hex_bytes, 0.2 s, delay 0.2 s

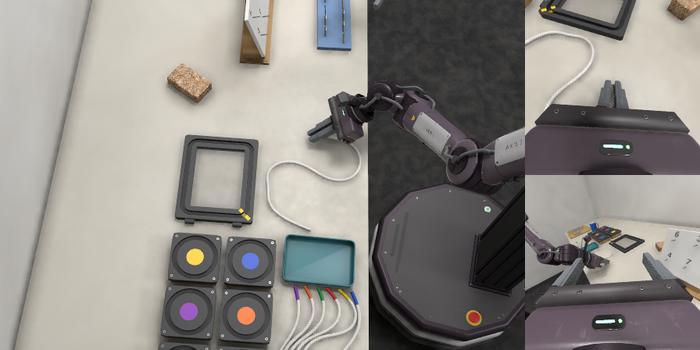R 260 1246 1085, -53 15 -83, -82 17 55, 110. L 174 1439 812, -71 69 -13, -17 0 99, 6. Camera 1467, 3 90 44, 100 -3 0

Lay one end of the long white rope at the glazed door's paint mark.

8027FB8048008008000009FD73C7367DA87482DFFF
